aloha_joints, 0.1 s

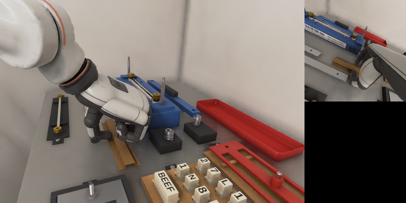R joints 24 -20 134 17 38 -28, 490 -91 4, 8 23 -97, 94 -34 0, 16, tips 24 40 155, 24 93 156, 9 63 102, -14 57 89, -31 56 81. Torso joints 326. Base. Camera 270 -430 266, 64 67 -38, 73 -68 5
[0.423, -0.357, 2.340, 0.298, 0.658, -0.487, 0.12, 0.024, 0.040, 0.155, 0.024, 0.093, 0.156, 0.009, 0.063, 0.102, -0.014, 0.057, 0.089, -0.031, 0.056, 0.081, 0.326, 0.000, 0.000, 0.000]

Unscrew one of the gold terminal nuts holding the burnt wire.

[0.422, -0.359, 2.337, 0.293, 0.662, -0.483, 0.11, 0.024, 0.041, 0.155, 0.024, 0.093, 0.156, 0.009, 0.063, 0.104, -0.014, 0.058, 0.091, -0.030, 0.056, 0.084, 0.326, 0.000, 0.000, 0.000]
